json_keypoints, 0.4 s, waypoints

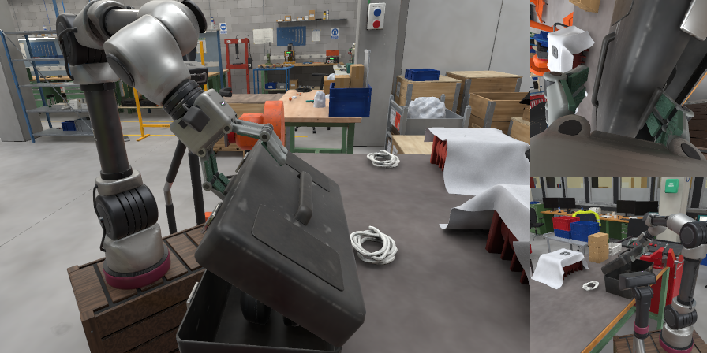R 725 34 1257, 44 48 -76, -52 -56 -65, 97. Camera 1144 -242 1453, -76 53 -37, 58 81 -3
{"arm": {"points": [672.2, -23.6, 1347.9, 754.8, 66.5, 1294.5, 694.6, 1.6, 1218.8]}}

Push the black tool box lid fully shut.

{"arm": {"points": [644.4, -53.8, 1292.3, 731.2, 39.7, 1253.6, 676.9, -17.4, 1168.2]}}
